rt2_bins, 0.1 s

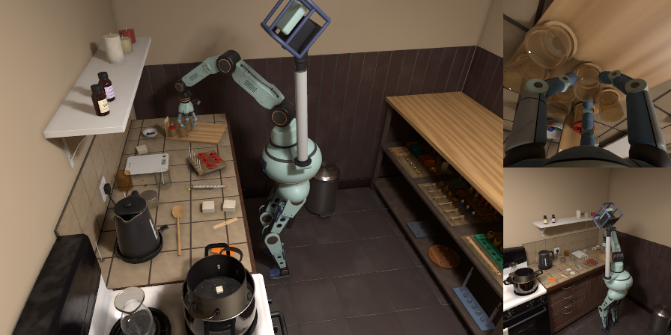R 510 -306 971, 1 -1 -100, -6 100 -1, 38, tips 0 -26 147, 24 14 147, -23 14 146. Base. Camera 328 1704 2034, -8 -81 -57, -99 11 -2

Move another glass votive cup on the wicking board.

0 128 128 128 128 128 128 214 128 126 128 130 130 129 126 130 130 128 128 128
